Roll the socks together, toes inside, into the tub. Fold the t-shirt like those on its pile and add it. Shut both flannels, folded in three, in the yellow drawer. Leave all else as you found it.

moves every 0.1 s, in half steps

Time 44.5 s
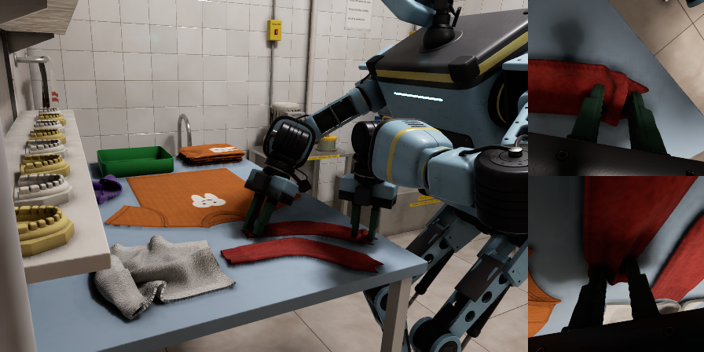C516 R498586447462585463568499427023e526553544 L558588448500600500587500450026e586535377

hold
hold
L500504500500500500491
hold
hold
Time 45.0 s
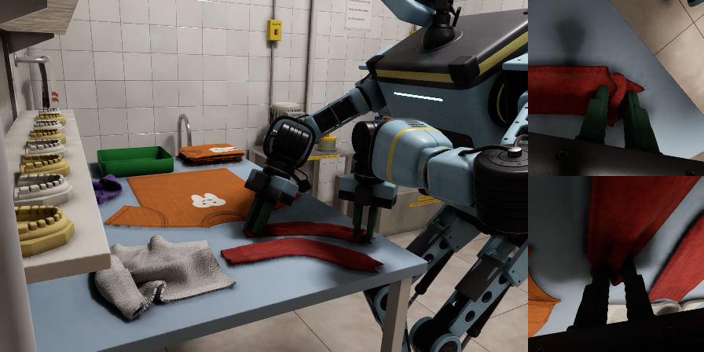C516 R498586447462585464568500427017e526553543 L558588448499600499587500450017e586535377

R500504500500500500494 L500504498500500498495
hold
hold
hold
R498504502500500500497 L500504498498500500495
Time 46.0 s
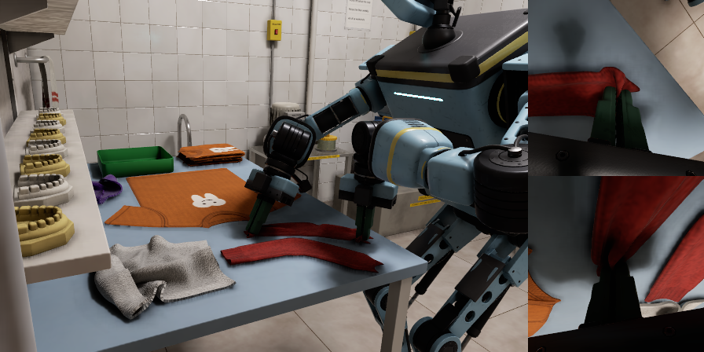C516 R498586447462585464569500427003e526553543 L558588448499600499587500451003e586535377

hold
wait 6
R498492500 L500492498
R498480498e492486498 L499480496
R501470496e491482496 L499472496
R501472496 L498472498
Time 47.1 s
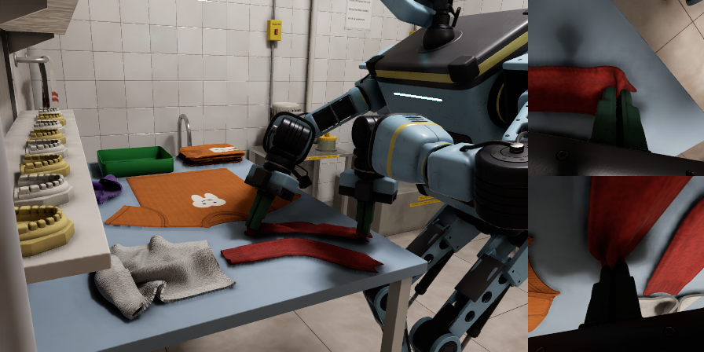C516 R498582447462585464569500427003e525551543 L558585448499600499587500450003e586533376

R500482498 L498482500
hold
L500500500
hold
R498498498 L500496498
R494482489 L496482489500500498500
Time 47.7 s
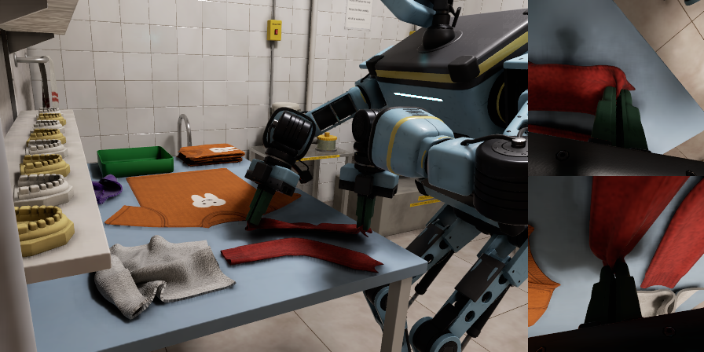C516 R498580446462585464569500427003e524550542 L557582448499600499587500450003e585531376

R489464477 L490466478
R485454472498500500500 L488456471
R484458472 L488458471
R484472470 L488472471
R485486466 L487486466e521482480
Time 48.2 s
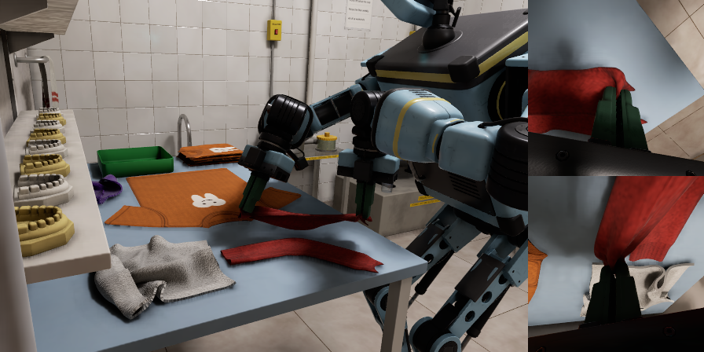C516 R494570439462585463568499427003e524543534 L554573441500600500587500450003e588526372

R486492462 L485492464
R486494462 L487494465
R491502465 L491502467
R497510469 L495512468
R498516469 L498516469
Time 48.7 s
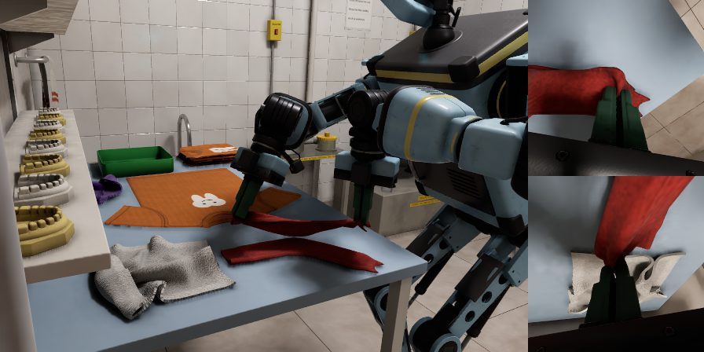C516 R492570430462585464568500427003e526540525 L551573431500600499587499450003e594524368

R498516469 L500516469
R498520471 L500520471
R498524473 L499524475
R499526475 L499526475
R499526477 L499526477
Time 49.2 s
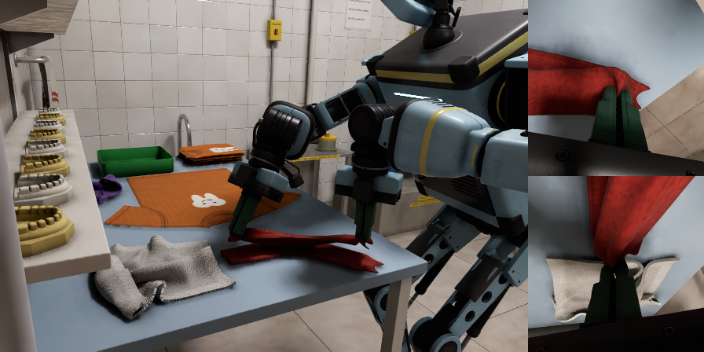C516 R491576422462585463569500427003e530540517 L551578424500600500587500450003e600526365

R500522482 L500522482
R501516488 L501516488
R500514492 L500514490
R500514492 L500512492
L499508494
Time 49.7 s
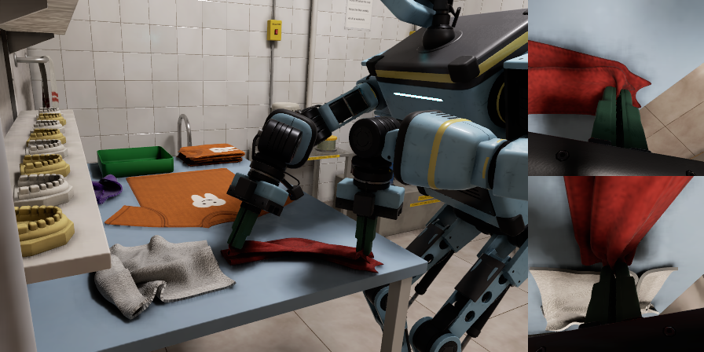C516 R491581419462585463569500427003e533540513 L551583420500600499587500450003e603527364

hold
hold
hold
R497508503 L503508505502498500500
R496516507e494502507 L504516509
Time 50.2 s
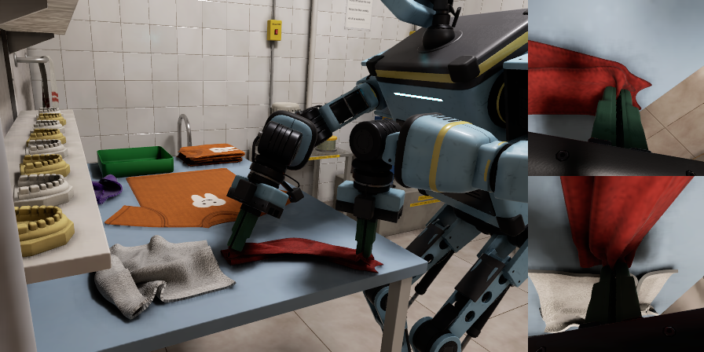C516 R491582419462585463569500427003e533541513 L551584420500600500587500451003e604528364

R496520509 L504518509
R496518509500500500510 L504516509500500500510
R499512506500500500506 L503510507500500498506
R500504502 L502504502
R500502500500500500497
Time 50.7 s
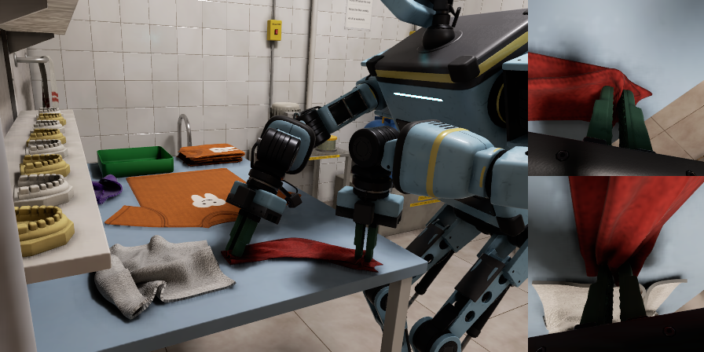C516 R490585420462585463569500427004e532542515 L552587422501600500587500451008e603529365

hold
R500500500500500498505
R500500500500500498511 L500500500500500500509
hold
hold
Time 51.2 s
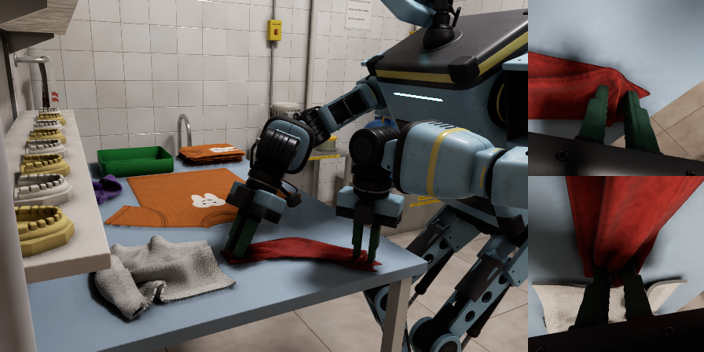C516 R490585420462585463569499427015e532542515 L552587422501600500587500451017e603529365

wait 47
R500500500500500500508 L500500500500500500508
hold
hold
hold
R500500500500500500507 L500500500500500500508
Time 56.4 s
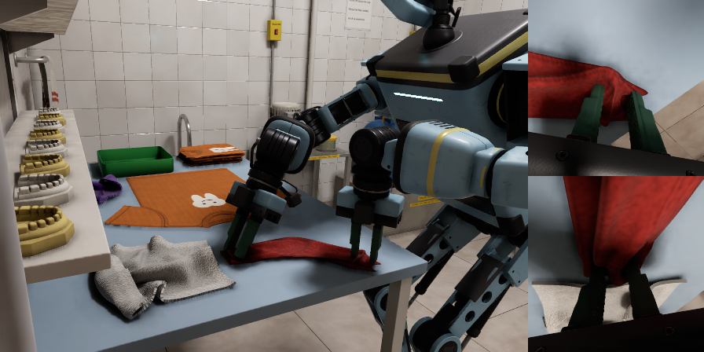C516 R490585420462585463569499427023e532542515 L552587422501600500587500451025e603529365

hold
R500502500500500500508 L500502500500500500509
hold
L500500500
hold
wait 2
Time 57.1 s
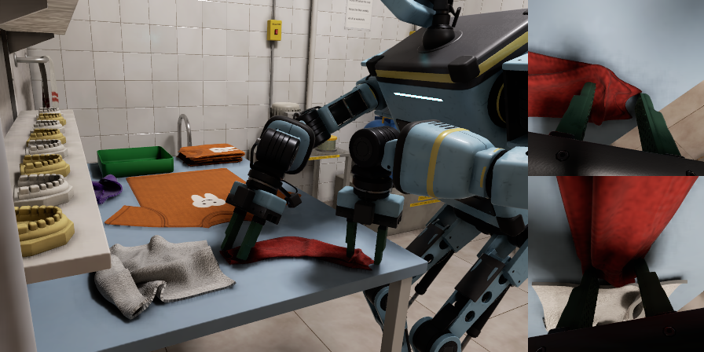C516 R490585420462585463569499427038e532542515 L552587422501600500587500451042e603529365

R503480505 L502482500
R506460509502500502500 L504462499500502502500
R507450514 L506454499
R511452517502500500509 L506454501500502500503
R518462539505496497500 L499452504e490472500
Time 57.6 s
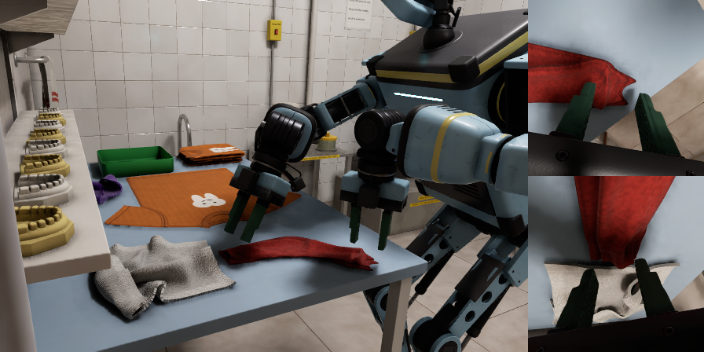C516 R492576423461585464569501427046e530540518 L553578422500600500587500450044e604526364

R526472559508490493509 L492448509500500500500
R531476574510486492500 L492448510
R533478575510486490509 L492452509
R534478573510486490500e476498556 L495470505
R534476573512486490509
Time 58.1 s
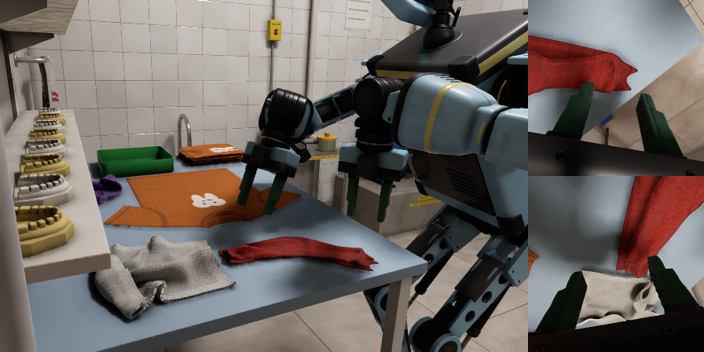C516 R500569441471590467576501435064e523541533 L551566424500600500587501450045e600520364

R533476575512486490500
R533476575512486490508
R533476577512486490500
R533476575510488490509
R533476575510488490500e484474558
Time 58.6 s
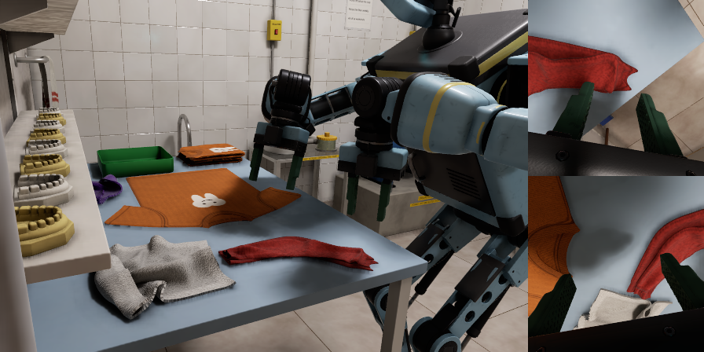C516 R509562461481595474583501445090e519540547 L551566424500600500587500450045e600520364

R530478570510488492500e479456559
R517486545507492495500e486466538
R507496516
R502500500
hold
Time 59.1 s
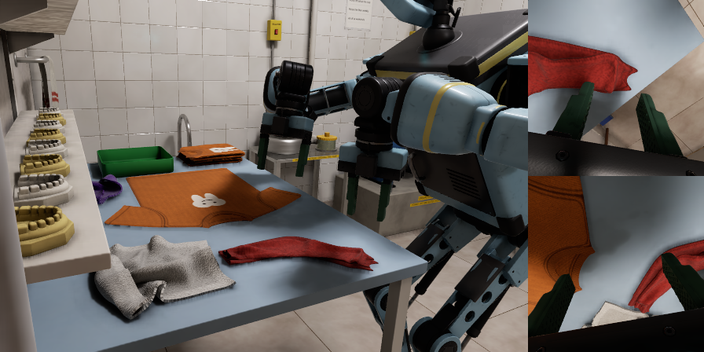C516 R513559471486596478587501450090e516534556 L551566424500600500587500450045e600520364

L502504498
L505522495501498504500
L506540489503496507497
L509548486505494507500
L509550486505494507500
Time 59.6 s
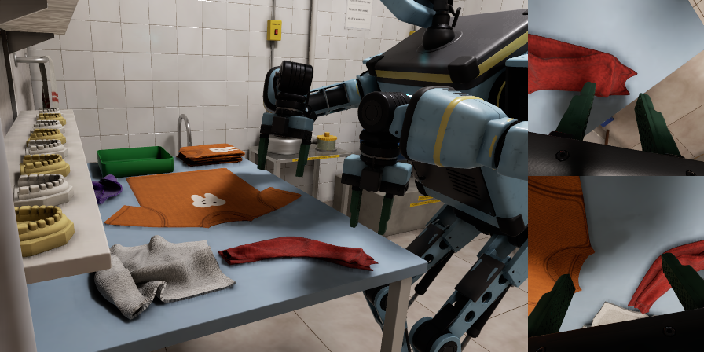C516 R513559471486596478587501450090e516534556 L552573422496600502588504453042e605523363

L509552486504496509500
L509550488504496509500
L506540491
L501530496502498502497
L498526500500500500497
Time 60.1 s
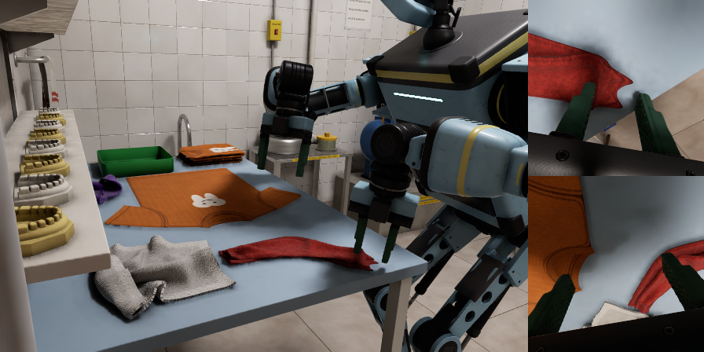C516 R513559471486596478587501450090e516534556 L554585419490599505589511456040e612528361

L500524500
hold
L500504500
hold
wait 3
L500500502500500502495
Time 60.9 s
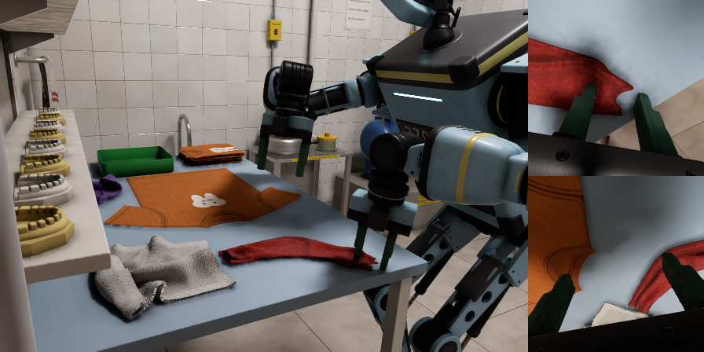C516 R513559471486596478587501450090e516534556 L554588419491599504589510455039e612529361

L498500502502500502490
L496500501
L496502501500500500491
hold
L498500502500500500496
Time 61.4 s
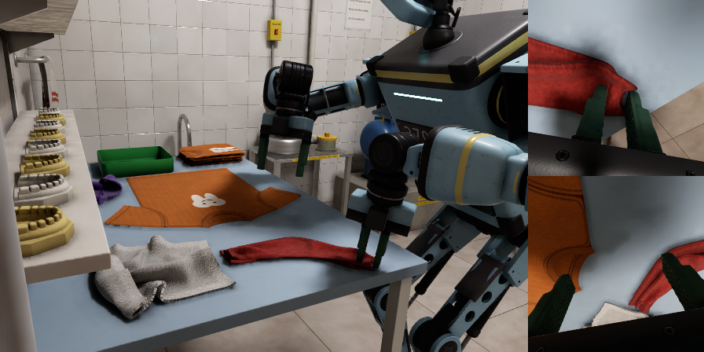C516 R513559471486596478587501450090e516534556 L553588420490599505589511455017e612530361

L498500502502500502500
L496502501502500502494
L498502502e498494500
L497502503500500500497
L495502503
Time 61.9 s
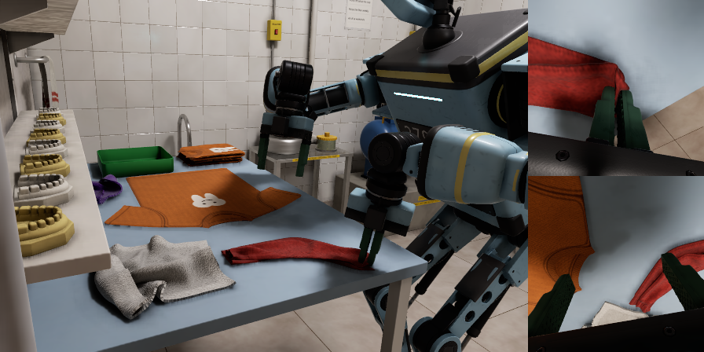C516 R513559471486596478587501450090e516534556 L552588420488599506589513456006e612529361

L496502501502500502495
L498502502
L498504502
hold
hold
hold
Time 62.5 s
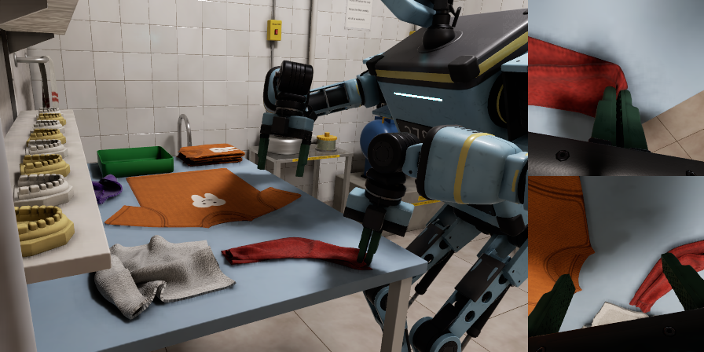C516 R513559471486596478587501450090e516534556 L552588421487599506588514456003e612529361

L498494502494500489500
L494484501490500479500
L491478502487500475500
L493476503489500477500
L497486503493500484500
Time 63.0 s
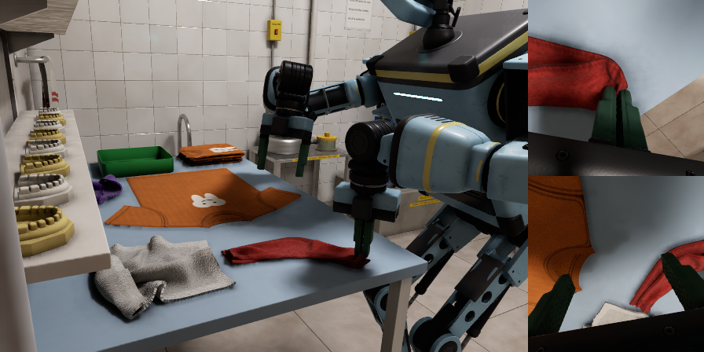C516 R513559471486597478587501450090e516534556 L550584421504600498589496455003e601528365

L500496500
hold
hold
L495494503494500491500
L493488505490500481500
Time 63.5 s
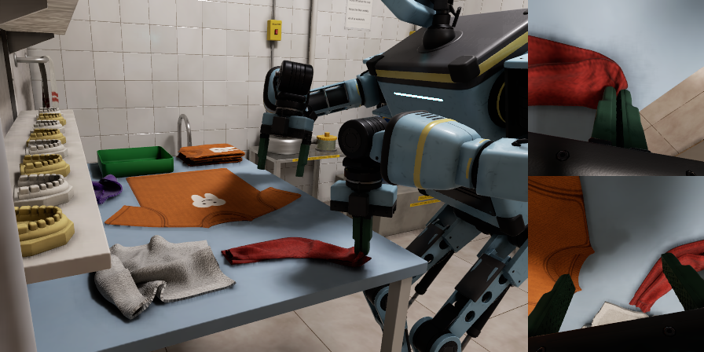C516 R513559471486596478587501450090e516534556 L550583421509600496589490455003e597527367

L489488506488500479500
L491488506489500477500e449478528
L491486504489500477500e449466528
L489486504489500477500e453466529
L489492506489500477500e452468535
